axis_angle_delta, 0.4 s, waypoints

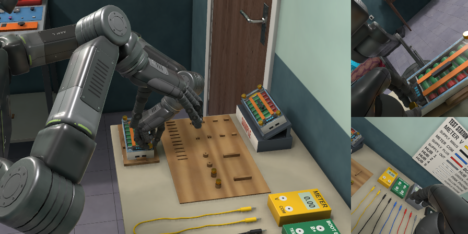R 435 -229 357, 0 0 -100, 100 0 0, 96, tips 15 -12 123, 21 106 124, 4 106 125, -13 107 122, -28 104 102. L 454 139 51, -1 0 -100, 100 -4 -1, 8, tips 19 -34 124, 23 -57 125, 6 -57 124, -10 -43 56, -22 -42 51. Base. Camera 300 -1028 856, 16 84 -52, 98 -19 0

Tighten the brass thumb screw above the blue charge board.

right position: 0.0 0.0 0.0
left position: -0.1 0.3 0.1; rotation: 0.01 -0.01 1.00 46.4; gripper: 1.5; thumb: -0.1 0.2 -0.1; index: 0.0 -0.4 0.0; middle: 0.0 -0.4 0.0; ring: 0.0 0.0 0.0; little: 0.1 0.0 0.0
base: 0.0 0.0 0.0
